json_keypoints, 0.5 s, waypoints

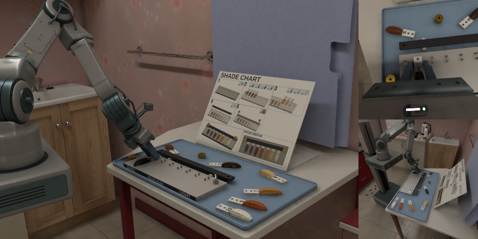R 490 65 45, 54 7 -84, 14 -99 0, 30. Base. Camera -50 -1037 510, 49 83 -27, 85 -52 -5
{"arm": {"points": [426.0, 55.9, 145.8, 486.9, 89.5, 44.9, 493.9, 40.1, 45.0]}, "base": [0.0, 0.0, 0.000]}

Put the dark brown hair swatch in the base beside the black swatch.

{"arm": {"points": [453.7, 39.9, 171.7, 519.5, 68.3, 70.9, 518.1, 8.4, 70.9]}, "base": [0.1, 0.0, 0.000]}
